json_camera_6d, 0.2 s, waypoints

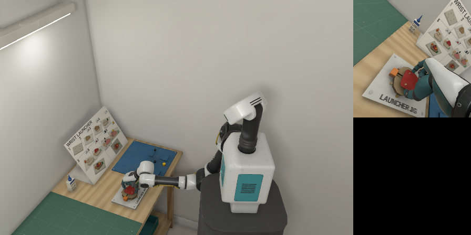R -260 406 1828, -1 80 60, -92 -25 31, 36, tips 15 13 124, 15 82 126, 6 45 63, -10 43 56, -22 42 51. Base. Camera 1450, 1 -80 -59
{"arm": {"position": [-0.260, 0.406, 1.828], "rotation": [-0.398, 0.550, -0.734, -0.917, -0.248, 0.311], "gripper": 0.036, "thumb": [0.015, 0.013, 0.124], "index": [0.015, 0.082, 0.126], "middle": [0.006, 0.045, 0.063], "ring": [-0.010, 0.043, 0.056], "little": [-0.022, 0.042, 0.051]}, "base": [0.000, 0.000, 0.000]}

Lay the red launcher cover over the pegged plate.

{"arm": {"position": [-0.260, 0.407, 1.829], "rotation": [-0.398, 0.550, -0.734, -0.917, -0.248, 0.311], "gripper": 0.041, "thumb": [0.015, 0.009, 0.124], "index": [0.015, 0.086, 0.125], "middle": [0.006, 0.044, 0.063], "ring": [-0.010, 0.042, 0.056], "little": [-0.022, 0.042, 0.051]}, "base": [0.000, 0.000, 0.000]}
